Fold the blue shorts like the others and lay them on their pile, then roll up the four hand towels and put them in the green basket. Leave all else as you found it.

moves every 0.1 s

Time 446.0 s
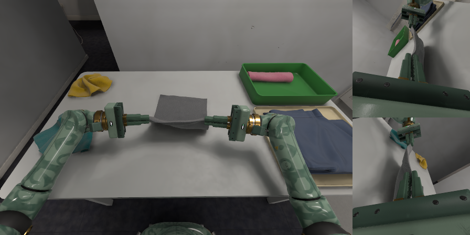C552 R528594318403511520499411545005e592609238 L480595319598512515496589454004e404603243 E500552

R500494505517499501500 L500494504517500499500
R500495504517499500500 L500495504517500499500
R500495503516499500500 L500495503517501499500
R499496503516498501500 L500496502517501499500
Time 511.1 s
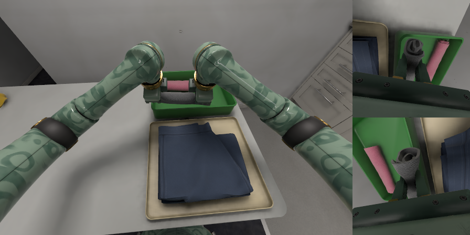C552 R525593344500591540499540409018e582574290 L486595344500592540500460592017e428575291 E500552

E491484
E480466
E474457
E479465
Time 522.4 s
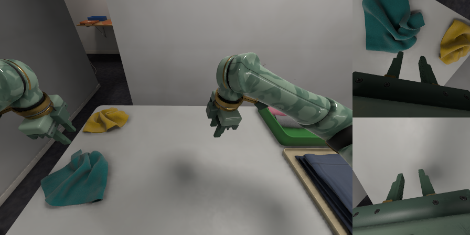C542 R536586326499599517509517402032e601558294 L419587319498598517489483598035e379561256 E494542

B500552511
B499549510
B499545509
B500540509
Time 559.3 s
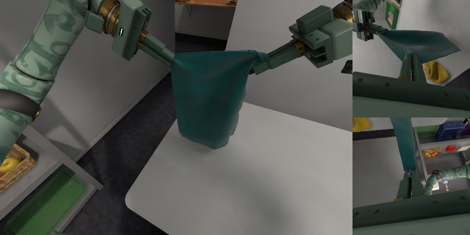C547 R547537318425564516478499402004e618548263 L501538328583553482449585512005e409554305 E512547

hold
hold
hold
hold
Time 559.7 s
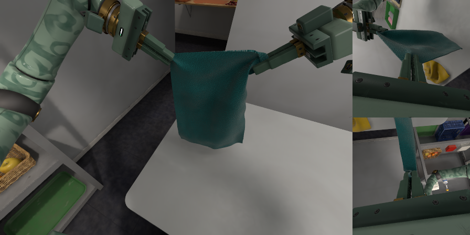C547 R547537318425564516478499402004e618548263 L501538328583553482449585512005e409554305 E512547

hold
hold
hold
hold
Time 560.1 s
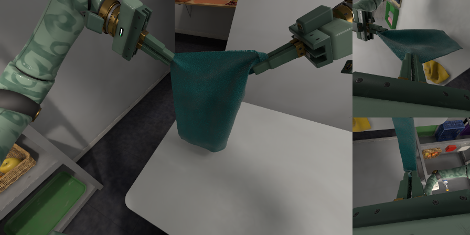C547 R547537318425564516478499402004e618548263 L501538328583553482449585512005e409554305 E512547

hold
hold
hold
hold
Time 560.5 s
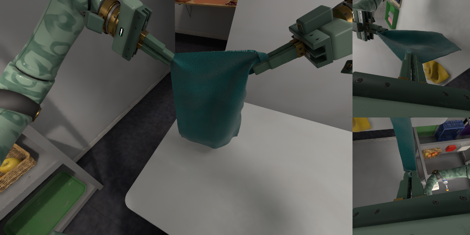C547 R547537318425564516478499402004e618548263 L501538328583553482449585512005e409554305 E512547

hold
hold
hold
hold
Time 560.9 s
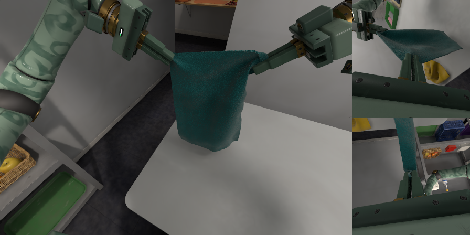C547 R547537318425564516478499402004e618548263 L501538328583553482449585512005e409554305 E512547

hold
hold
hold
hold
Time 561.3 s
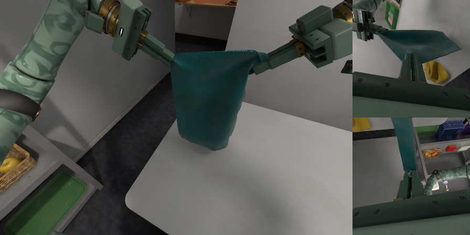C547 R547537318425564516478499402004e618548263 L501538328583553482449585512005e409554305 E512547

hold
hold
hold
hold
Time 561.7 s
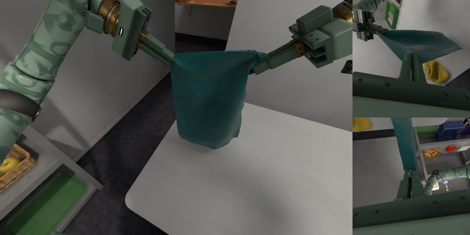C547 R547537318425564516478499402004e618548263 L501538328583553482449585512005e409554305 E512547

hold
hold
hold
hold
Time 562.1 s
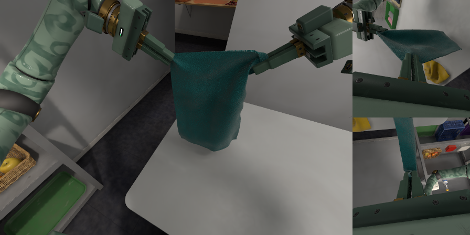C547 R547537318425564516478499402004e618548263 L501538328583553482449585512005e409554305 E512547

hold
hold
hold
hold
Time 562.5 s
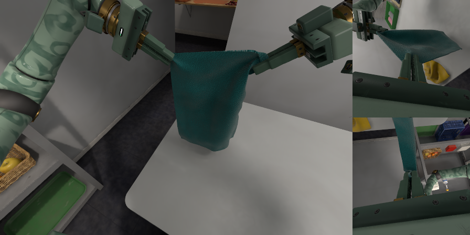C547 R547537318425564516478499402004e618548263 L501538328583553482449585512005e409554305 E512547

hold
hold
hold
hold
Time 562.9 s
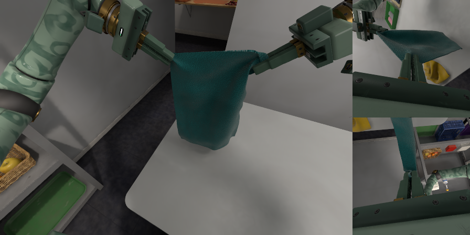C547 R547537318425564516478499402004e618548263 L501538328583553482449585512005e409554305 E512547

hold
hold
hold
hold
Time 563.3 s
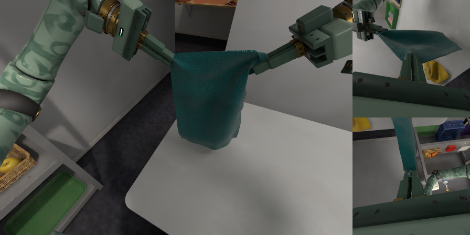C547 R547537318425564516478499402004e618548263 L501538328583553482449585512005e409554305 E512547

hold
hold
hold
hold
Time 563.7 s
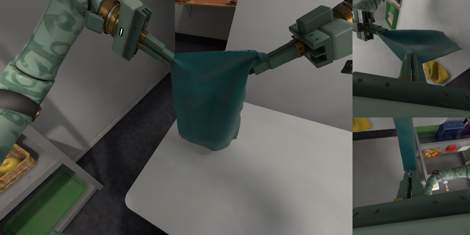C547 R547537318425564516478499402004e618548263 L501538328583553482449585512005e409554305 E512547

hold
hold
hold
hold
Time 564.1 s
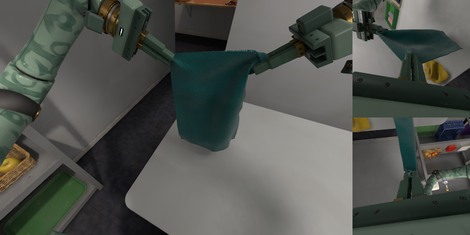C547 R547537318425564516478499402004e618548263 L501538328583553482449585512005e409554305 E512547

hold
hold
hold
hold
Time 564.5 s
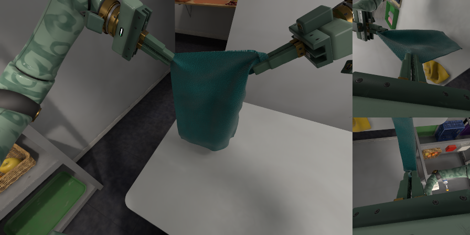C547 R547537318425564516478499402004e618548263 L501538328583553482449585512005e409554305 E512547

R501500500501500499500
R502500500503501497500 L498501500500498500500
R502500500505502495500 L498501500500496500500
R503501501507503492500 L498501500499494501500
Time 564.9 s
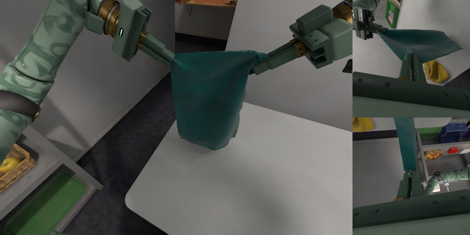C547 R547537318428567519477503403004e619547262 L501538328584552484449585511005e408554304 E512547

R503502502509504489500 L498500500499493501500
R503502502511505487500 L498500500500493500500
R503501501511505487500 L497501500500493500500
R503501501511504487500 L498501500500492500500
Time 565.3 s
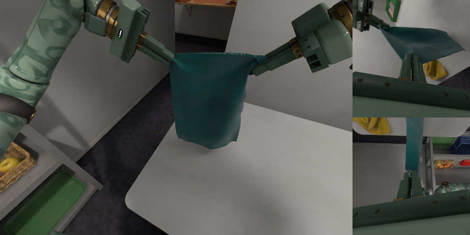C547 R548538319442574533473521406004e619544262 L501538328585553491448585506005e406554303 E512547

R503501502511504487500 L499501500500492500500
R503500502511504487500 L498501500500493501500
R503500502511504487500 L498500500499493501500
R503500502511504487500 L498500500499493500500
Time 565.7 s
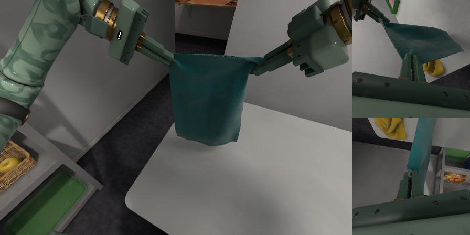C547 R549539320458577548473540412004e619541262 L501538328585553499447585501005e404554302 E512547

R503500501511505487500 L499501500500492500500
R503500501511505487500 L499501500500492500500
R503499501511504487500 L498500500500493500500
R502499501511504487500 L498500500499493500500
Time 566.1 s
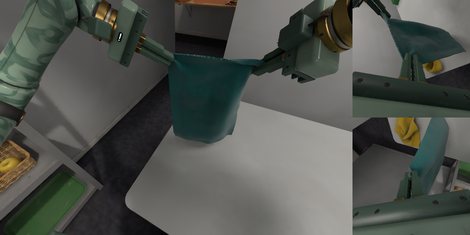C547 R550539321476575562476558422004e619538263 L501538329584553508447585496005e402554301 E512547

R502499501510504488500 L499501499499492500500
R502499501510504488500e495496505 L498501499500492500500
R503498500510504488500 L498500499500493500500
R502498500509504490500 L499500500500495500500
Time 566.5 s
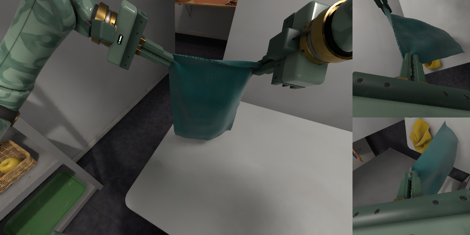C547 R551539322493567574483572433004e617535265 L500539329583553516448585490005e400553299 E512547

R501499500506503493500 L499500500500496500500
R501499500503501496500
hold
hold
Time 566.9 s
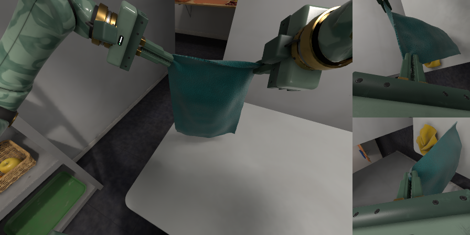C547 R551539322499563577487577437004e616534266 L500539329583553519448585488004e400553299 E512547

hold
hold
hold
B499498499
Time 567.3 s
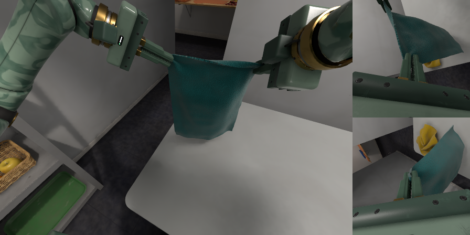C547 R551539322499563577487577437004e616534266 L500539329583553519448585488004e399553299 E512547

B497492496
B495484492
B492476488
B489468484
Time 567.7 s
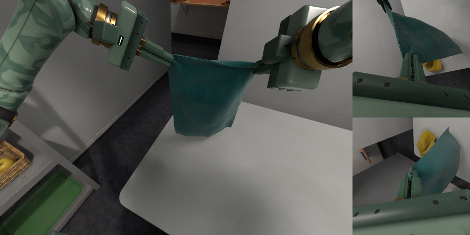C547 R551539322500563577487577437004e616534266 L500539329583553519449585488004e400553299 E512547

B487462482
B485457479
B483453476
B482450475
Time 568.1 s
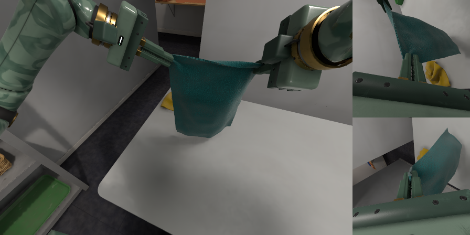C547 R551539322500563577487577437004e616534266 L500539329583553519448585488004e400553299 E512547

B481447474
B481446474
B481447474
B481448474
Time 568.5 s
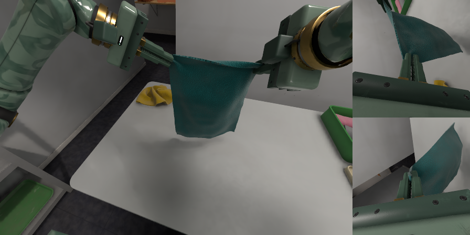C547 R551539322499563577487577437004e616534266 L500539329583553519448585488004e399553299 E512547

B482451475
B484455477
B486460480
B488465483
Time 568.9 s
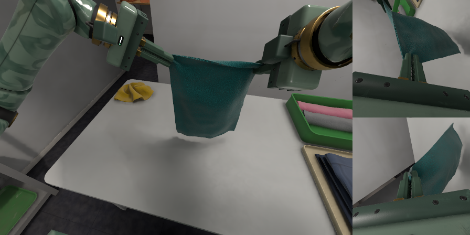C547 R551539322499563577487577437004e615534266 L500539329583553519448585488004e399553299 E512547

B491472487
B493480490
B496487494
hold
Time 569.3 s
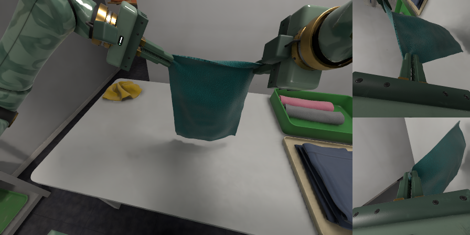C547 R551539322499563577487577437004e616534266 L500539329583553519448585488004e399553299 E512547

hold
hold
hold
hold
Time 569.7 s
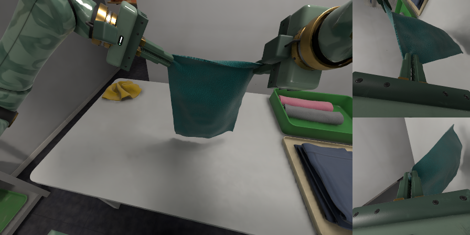C547 R551539322499563577487577437004e616534266 L500539329583553519448585488004e400553299 E512547

hold
hold
L500499499
L500499499
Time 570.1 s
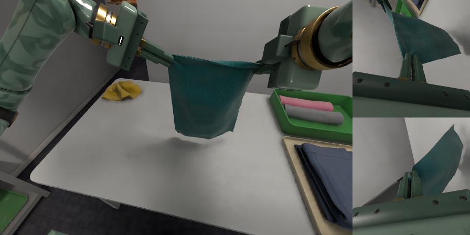C547 R551539322499563577487577437004e616534266 L500539329583553519448585488004e400553299 E512547

hold
E497499
E482497
E462494
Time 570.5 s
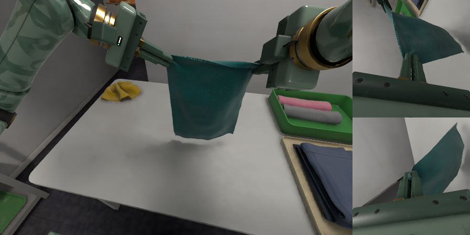C547 R549539323498563577488577437004e615534268 L499539328582553521449585487004e398553297 E511547

E450492
E457493
hold
hold
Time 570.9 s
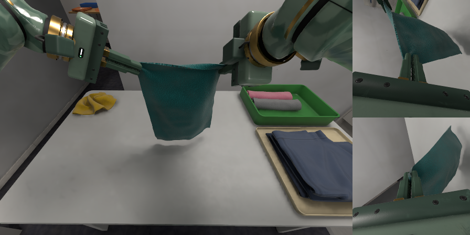C545 R531540329484563576500577436004e606535287 L480540326577553535452585478004e387553277 E501545

hold
hold
hold
hold
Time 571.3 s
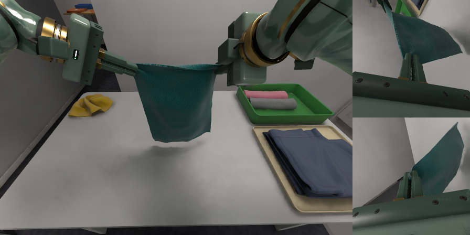C545 R530540329483563575501577436004e605535288 L479540325577553536452585477004e387554276 E500545

hold
hold
hold
hold
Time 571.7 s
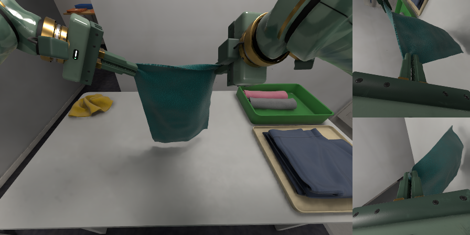C545 R530540329483563575501577436004e605535288 L479540325577553536452585477004e386554276 E500545

hold
hold
hold
hold
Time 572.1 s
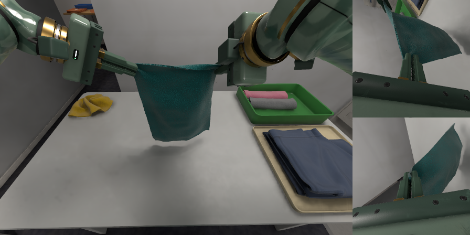C545 R530540329483563575501577436004e605535288 L479540325577553536452585477004e386554276 E500545

hold
hold
hold
hold
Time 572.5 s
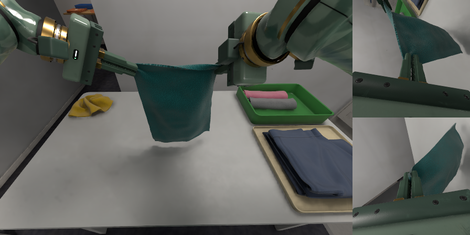C545 R530540329483563575501577436004e605535288 L479540325577553536452585477004e386554276 E500545

hold
hold
hold
hold
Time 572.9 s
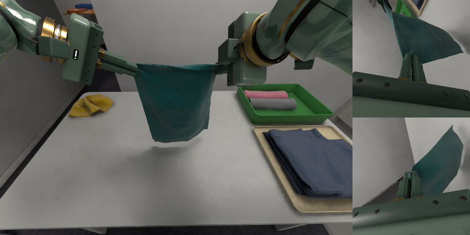C545 R530540329483563575501577436004e605535288 L479540325577553536452585477004e386554276 E500545

hold
hold
hold
hold
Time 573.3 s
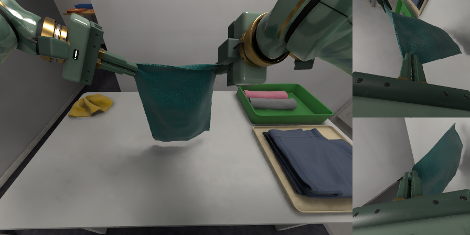C545 R530540329483563575501577436004e605535288 L479540325577553536452585477004e386554276 E500545

hold
hold
hold
hold
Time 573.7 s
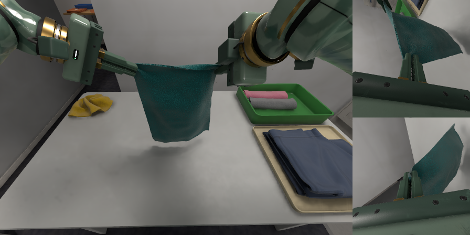C545 R530540329483563575501577436004e605535288 L479540325577553536452585477004e386554276 E500545

hold
hold
hold
R499500509 L499500509500498500500
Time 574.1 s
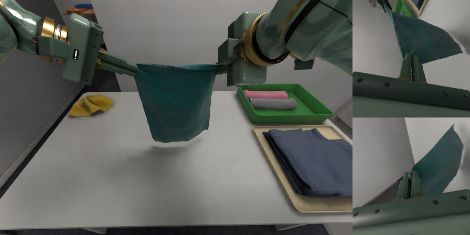C545 R530540330483563576501577436004e605535288 L479540326577553536452585477004e386554276 E500545

R498500520 L499500520500496500500
R498501533 L499500532500494500500
R498501541 L498499541500492500500
R498501544 L498499545500491500500
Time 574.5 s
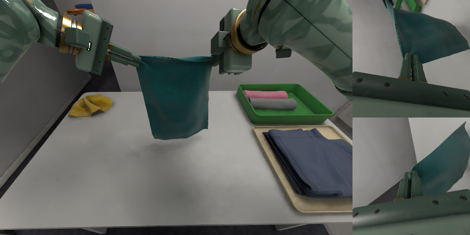C545 R529540345483564575501576435004e601539291 L479540341573553543454585472004e391553280 E500545

R497502545 L498499545501490500500
R498502545501501501500 L499500545501490500500
R498503545 L499500545501490500500
R499503545 L498500546501491500500
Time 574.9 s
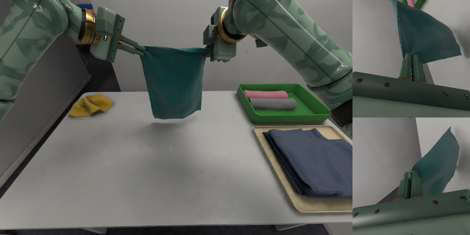C545 R528542364483564575500576435004e593544294 L478540360567553552458585467004e399552287 E500545

R499504546 L498500547500492500500
R500505550 L499502550
R501507552 L499506552
R501510543 L499510544
